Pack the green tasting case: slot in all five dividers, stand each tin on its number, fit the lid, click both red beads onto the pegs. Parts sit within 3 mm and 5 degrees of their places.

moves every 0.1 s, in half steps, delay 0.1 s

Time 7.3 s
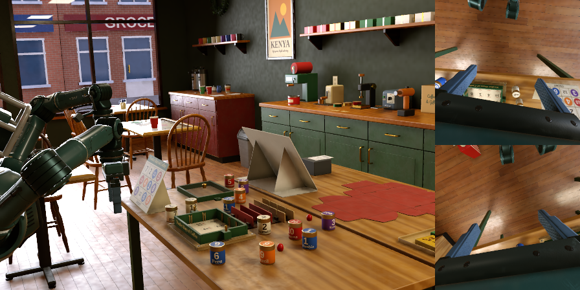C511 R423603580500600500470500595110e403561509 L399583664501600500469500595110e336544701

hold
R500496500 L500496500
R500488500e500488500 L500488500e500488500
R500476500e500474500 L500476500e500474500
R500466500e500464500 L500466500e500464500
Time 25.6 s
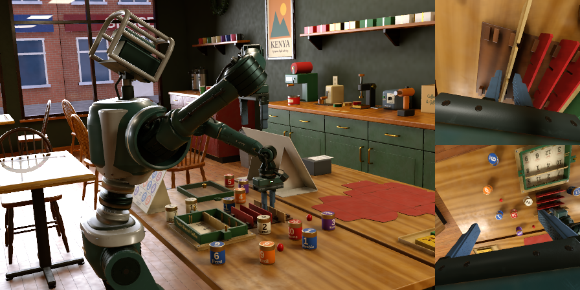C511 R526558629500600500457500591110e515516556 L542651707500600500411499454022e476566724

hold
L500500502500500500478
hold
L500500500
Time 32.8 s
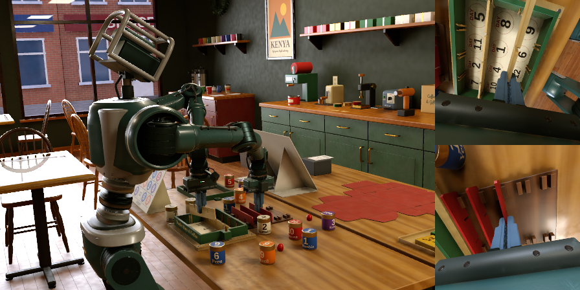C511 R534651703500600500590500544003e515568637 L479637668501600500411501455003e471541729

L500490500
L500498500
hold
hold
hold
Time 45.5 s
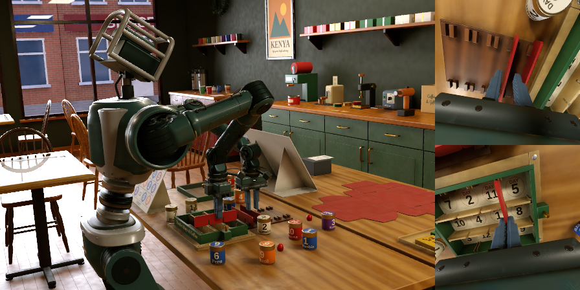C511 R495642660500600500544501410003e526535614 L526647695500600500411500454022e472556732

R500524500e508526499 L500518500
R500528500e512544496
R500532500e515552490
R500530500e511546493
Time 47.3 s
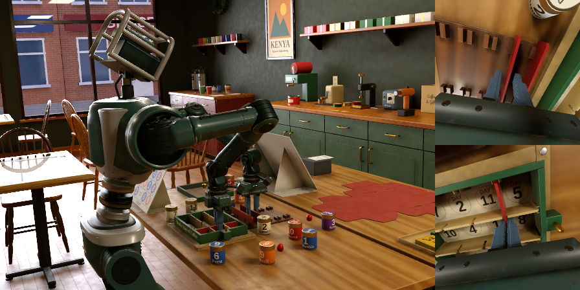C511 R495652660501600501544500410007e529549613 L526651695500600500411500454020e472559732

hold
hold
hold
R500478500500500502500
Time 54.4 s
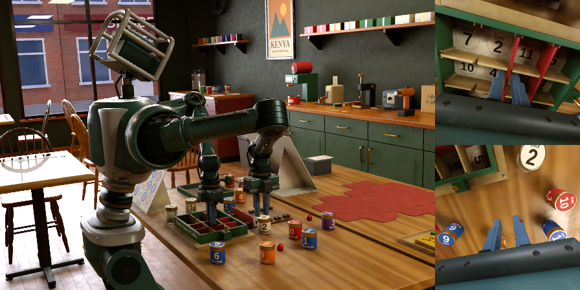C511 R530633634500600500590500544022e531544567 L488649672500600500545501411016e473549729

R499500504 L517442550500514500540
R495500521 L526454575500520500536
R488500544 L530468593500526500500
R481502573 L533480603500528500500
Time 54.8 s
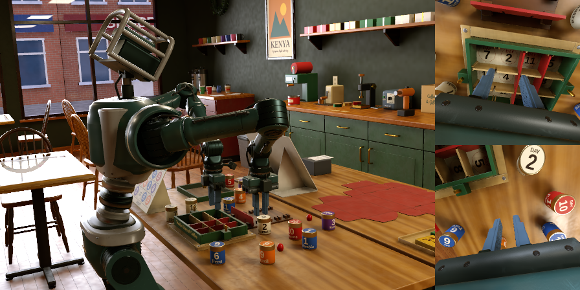C511 R530633637500600500590500545022e531544569 L492638685500600500534500406052e466541738

R476502594 L536486604500528500500e443508556
R475502600 L536492606500528500500e442520554
R473502602 L534496607500530500500
R473502602 L534496605500530500500
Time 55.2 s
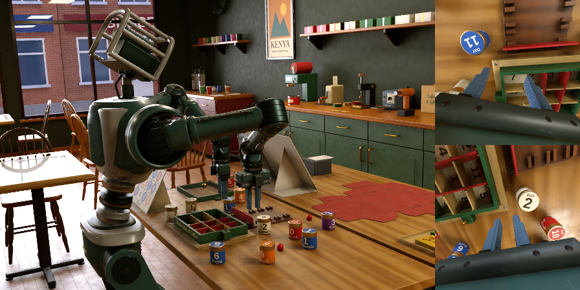C511 R525633657500600500590500544022e533546588 L500635708500600500513500401066e453542750

R475504602 L536498604500530500500
R475508602e477516600 L536500604500528500500
R475512600 L534500607500528500500
R478516592 L536500604500530498500
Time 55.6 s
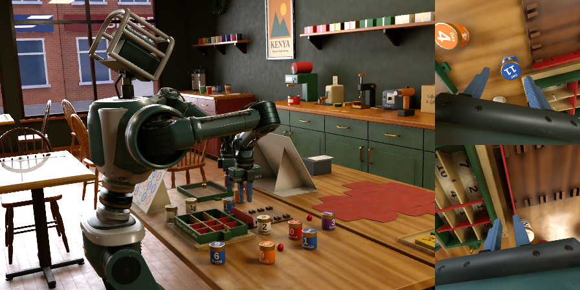C511 R519634680500600500590500544022e530549609 L507634731499600500492500400066e446545755

R480520579 L535502602502530498500
R486524550 L535502598502526498500
R495526521 L530504589500522500500
R501522504 L520510562
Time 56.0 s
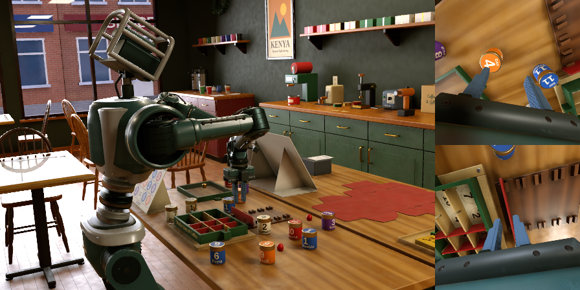C511 R515639694500600500590500544022e524555625 L515635753500600500473500404066e445550757

R502516500 L512516531502504500500
L506516511
R500504500 L500516502
hold
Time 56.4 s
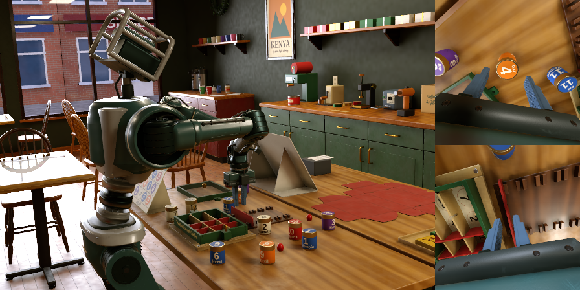C511 R515642694500600500590500544022e523558625 L517638759500600500469500405066e448554755

R500500500
hold
hold
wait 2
R500514500
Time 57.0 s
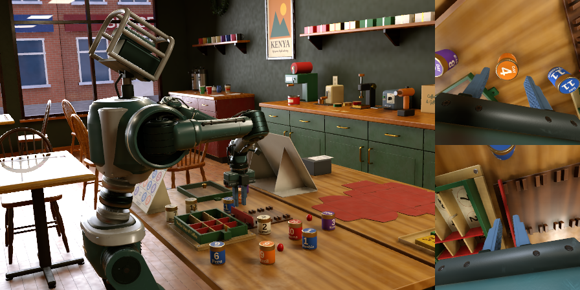C511 R515642694500600500590500545022e523558626 L517638759500600500469500405066e448555755

R500530502
R500538502
R502536500
R500528498
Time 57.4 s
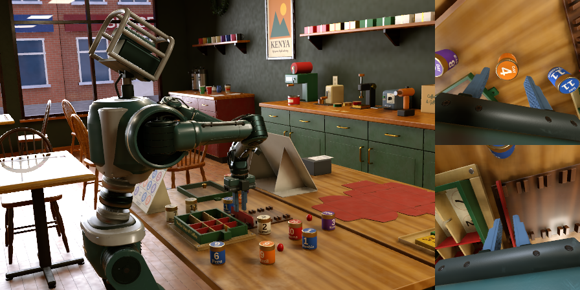C511 R516647695500600500590500545022e523561627 L517638759500600500469500405066e448554755

R500518500
hold
R500502500
R500500500498500500478
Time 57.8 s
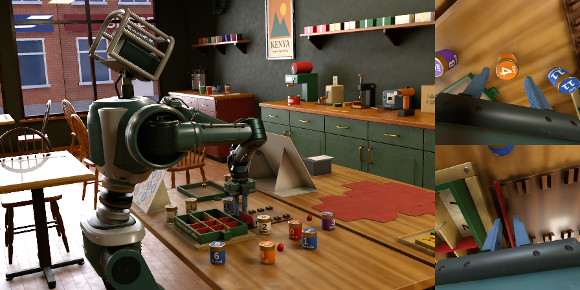C511 R516651695500600500590500545022e522564627 L517638759500600500469500405066e448554755

hold
hold
hold
hold
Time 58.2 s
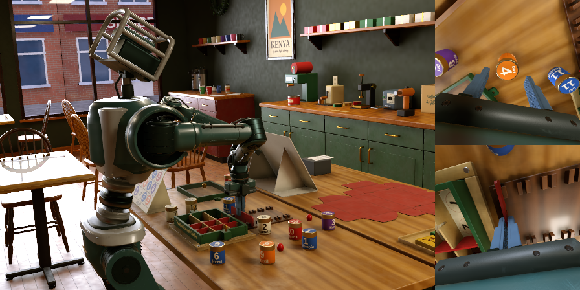C511 R516651695500600499590500545003e522564627 L517638759500600500469500405066e448554755

hold
R500480500
R498460500500502500500
R498456498500512500500 L500500500
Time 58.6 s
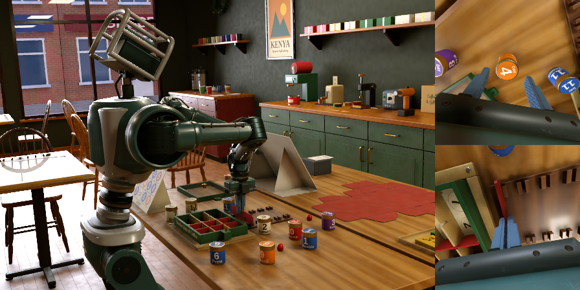C511 R516649695500600499590500544003e522563627 L517638759500600500469500405066e448554755

R496464497500522500500
R494470497500530500500
R490474497500534500500
R485476496498536500500
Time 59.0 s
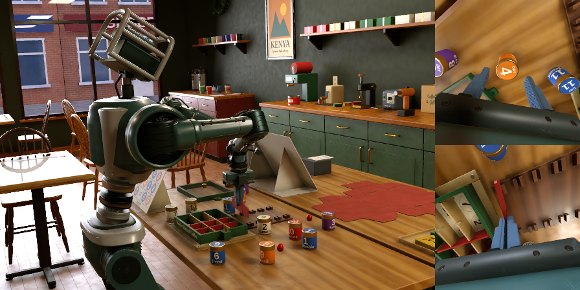C511 R514641694500600500596500528003e523557626 L517638759500600500469500405066e448555755

R481480494498536500500
R479484493500536500500e498478502
R475488491500536500500
R475490491498536500500
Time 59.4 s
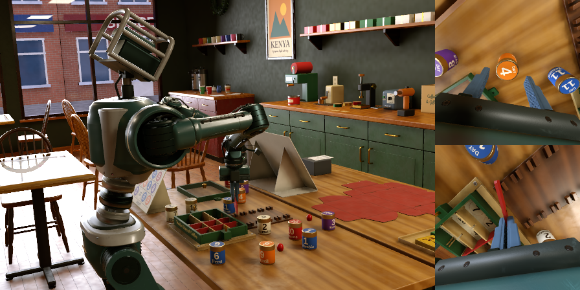C511 R511637693500600500600500504003e523553625 L517639759500600500469500405066e448555755

R473494493498536502500
R473496493500538502500
R473498491500538500500
R475500491498536500500
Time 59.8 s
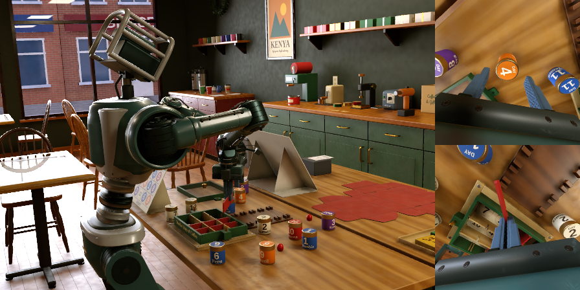C511 R504636691500600500596500473003e523550625 L517638759500600500469500405066e448555755

R473500491498536500500
R473500491498536500500
R473500491500536500500
R473500491500538500500
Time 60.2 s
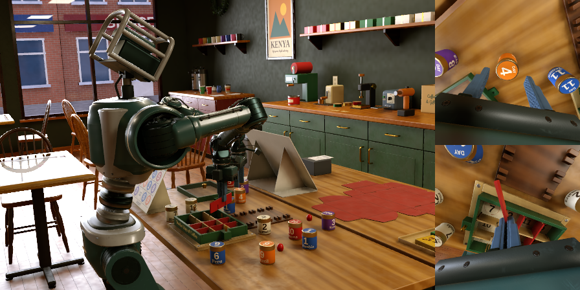C511 R498636690500600499585500448003e522548626 L517638759500600500469500405066e448555755

R475500491498538500500
R473500491498536500500
R473500491500536500500
R473500491500538500500
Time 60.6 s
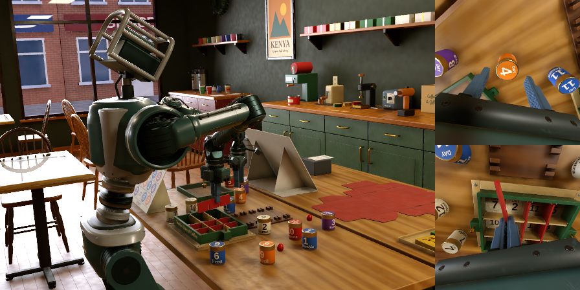C511 R492636688500600499568500426003e521546628 L517638759500600500469500405066e448555755

R473500491498536500500
R471500492498530500500
R468502490500524500500
R475510491
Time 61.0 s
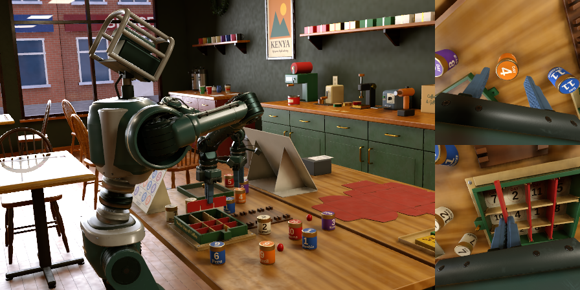C511 R487636686499600499549500413003e520544629 L517638759500600500469500405066e448555755

R483518494500504500500
R492518499
R498514500
R500510500
